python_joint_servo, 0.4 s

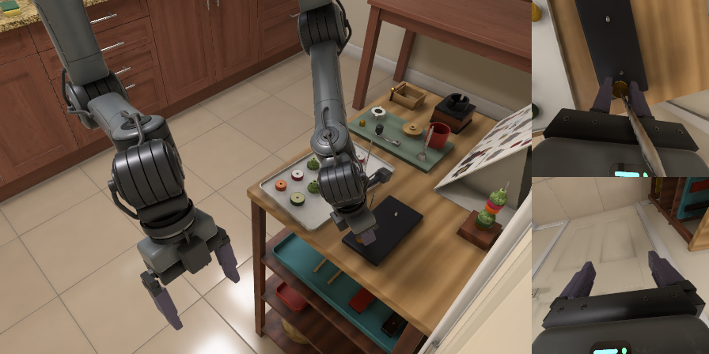R joints -4 -3 9 115 16 -91 -25, 456 -309 233, 34 0 -94, 0 100 0, 94. L joints 26 1 -55 57 6 -83 -69, 489 86 55, 16 39 -91, 92 -39 0, 29. Torso joints 771. Base. Camera 725 -443 760, -51 49 -71, 69 72 0
right.servo_j([-0.069, -0.060, 0.149, 2.007, 0.282, -1.592, -0.442])
right.gripper.move(0.094)
left.servo_j([0.446, 0.024, -0.958, 0.996, 0.106, -1.452, -1.212])
left.gripper.move(0.029)
torso.move(0.771)
base.move(0.000, 0.000, 0.000)

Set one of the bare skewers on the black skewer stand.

right.servo_j([-0.068, -0.060, 0.147, 2.006, 0.282, -1.592, -0.441])
left.servo_j([0.448, 0.036, -0.944, 0.997, 0.096, -1.445, -1.219])
left.gripper.move(0.000)
